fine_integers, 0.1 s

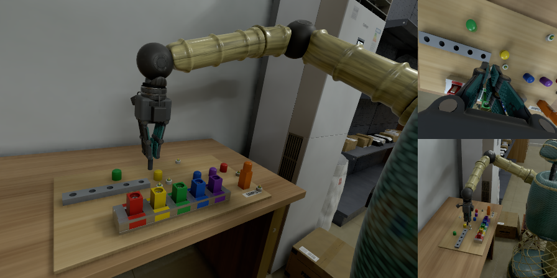R 658 192 130, 1 0 -100, -11 -99 0, 8. Camera 162 448 355, 69 -65 -30, -65 -75 13
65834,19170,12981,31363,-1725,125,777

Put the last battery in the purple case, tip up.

62479,15879,14514,31358,-1739,75,0
